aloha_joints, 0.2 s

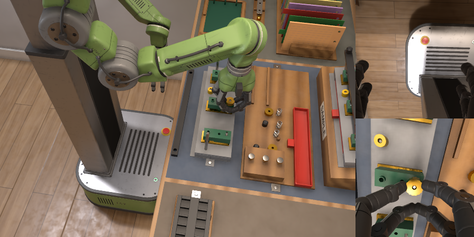R joints -9 -19 37 95 116 152 116, 403 -144 893, -1 0 -100, 98 18 -1, 17, tips 17 -17 146, 18 16 146, -18 5 144, -18 -5 144. L joints -22 -40 7 85 164 61 -85, 126 180 602, 0 0 -100, 0 -100 0, 126, tips 18 74 147, 18 -74 147, -18 -74 147, -18 74 147. Torso joints 774. Base. Camera 357 -750 1692, -10 55 -83, 99 16 -1
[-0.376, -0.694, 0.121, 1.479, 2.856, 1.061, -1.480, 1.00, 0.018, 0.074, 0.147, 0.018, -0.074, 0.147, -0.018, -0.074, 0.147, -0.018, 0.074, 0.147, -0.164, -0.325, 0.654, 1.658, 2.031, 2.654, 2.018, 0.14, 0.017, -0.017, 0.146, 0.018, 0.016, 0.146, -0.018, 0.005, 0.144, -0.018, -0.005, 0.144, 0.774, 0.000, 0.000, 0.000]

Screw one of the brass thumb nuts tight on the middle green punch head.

[-0.388, -0.694, 0.121, 1.480, 2.855, 1.062, -1.467, 1.00, 0.018, 0.074, 0.147, 0.018, -0.074, 0.147, -0.018, -0.074, 0.147, -0.018, 0.074, 0.147, -0.157, -0.310, 0.594, 1.718, 2.017, 2.671, 2.224, 0.01, 0.018, 0.011, 0.131, 0.018, -0.024, 0.121, -0.018, -0.029, 0.120, -0.018, 0.029, 0.120, 0.774, 0.000, 0.000, 0.000]
